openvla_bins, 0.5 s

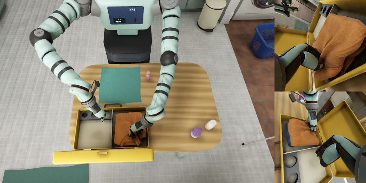R -175 119 869, -6 39 92, 63 72 -27, 0, tips 18 37 68, 15 40 104, 5 36 62. L -2 230 937, 4 73 68, 97 -18 14, 2, tips 14 -36 100, 16 -50 103, 4 -52 102. Base. Camera 981, 1 -46 -89

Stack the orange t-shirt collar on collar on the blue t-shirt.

128 128 128 128 128 128 0 128 128 128 128 128 128 128 128 128 126 128 128 128 128 128 0 128 125 127 128 132 127 128 132 128 128 128 128
